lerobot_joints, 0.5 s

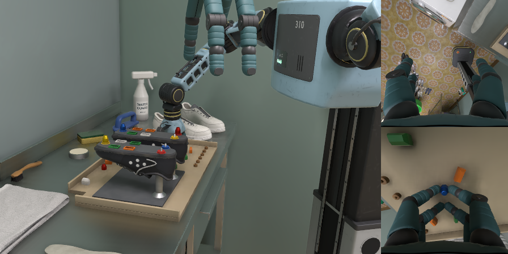R joints 29 84 -70 107 68 -59 71, 317 -429 928, -6 -7 -100, 75 -66 0, 12, tips 19 -14 130, 19 14 130, -19 7 128, -19 -8 128. L joints -11 129 20 93 -52 93 -75, 430 388 1362, 0 0 -100, 0 -100 0, 112, tips 19 66 131, 19 -66 131, -19 -66 131, -19 66 131. Torso joints 889. Base. Camera 574 853 1413, -23 -93 -28, -97 23 3
{"right_j1.pos": 29.2, "right_j2.pos": 84.2, "right_j3.pos": -69.5, "right_j4.pos": 107.5, "right_j5.pos": 67.8, "right_j6.pos": -58.9, "right_j7.pos": 71.3, "right_grip.pos": 11, "right_thumb_x.pos": 19.0, "right_thumb_y.pos": -14.2, "right_thumb_z.pos": 130.3, "right_index_x.pos": 18.6, "right_index_y.pos": 13.9, "right_index_z.pos": 130.5, "right_middle_x.pos": -18.6, "right_middle_y.pos": 6.8, "right_middle_z.pos": 127.9, "right_ring_x.pos": -18.6, "right_ring_y.pos": -7.6, "right_ring_z.pos": 127.7, "left_j1.pos": -10.8, "left_j2.pos": 128.5, "left_j3.pos": 20.3, "left_j4.pos": 93.0, "left_j5.pos": -51.9, "left_j6.pos": 93.4, "left_j7.pos": -75.0, "left_grip.pos": 100, "left_thumb_x.pos": 18.6, "left_thumb_y.pos": 66.1, "left_thumb_z.pos": 131.0, "left_index_x.pos": 18.6, "left_index_y.pos": -66.1, "left_index_z.pos": 131.0, "left_middle_x.pos": -18.6, "left_middle_y.pos": -66.1, "left_middle_z.pos": 131.0, "left_ring_x.pos": -18.6, "left_ring_y.pos": 66.1, "left_ring_z.pos": 131.0, "t1.pos": 888.8, "forward.pos": 0.0, "left.pos": 0.0, "turn_left.pos": 0.0}

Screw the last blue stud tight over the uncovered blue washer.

{"right_j1.pos": 31.8, "right_j2.pos": 90.0, "right_j3.pos": -66.6, "right_j4.pos": 115.9, "right_j5.pos": 70.3, "right_j6.pos": -63.7, "right_j7.pos": 62.9, "right_grip.pos": 0, "right_thumb_x.pos": 19.0, "right_thumb_y.pos": -8.5, "right_thumb_z.pos": 128.4, "right_index_x.pos": 18.6, "right_index_y.pos": 5.0, "right_index_z.pos": 127.4, "right_middle_x.pos": -18.6, "right_middle_y.pos": 6.2, "right_middle_z.pos": 127.2, "right_ring_x.pos": -18.6, "right_ring_y.pos": -6.1, "right_ring_z.pos": 127.5, "left_j1.pos": -10.8, "left_j2.pos": 128.5, "left_j3.pos": 20.3, "left_j4.pos": 93.0, "left_j5.pos": -51.9, "left_j6.pos": 93.4, "left_j7.pos": -75.0, "left_grip.pos": 100, "left_thumb_x.pos": 18.6, "left_thumb_y.pos": 66.1, "left_thumb_z.pos": 131.0, "left_index_x.pos": 18.6, "left_index_y.pos": -66.1, "left_index_z.pos": 131.0, "left_middle_x.pos": -18.6, "left_middle_y.pos": -66.1, "left_middle_z.pos": 131.0, "left_ring_x.pos": -18.6, "left_ring_y.pos": 66.1, "left_ring_z.pos": 131.0, "t1.pos": 888.8, "forward.pos": -0.1, "left.pos": -0.1, "turn_left.pos": 0.0}
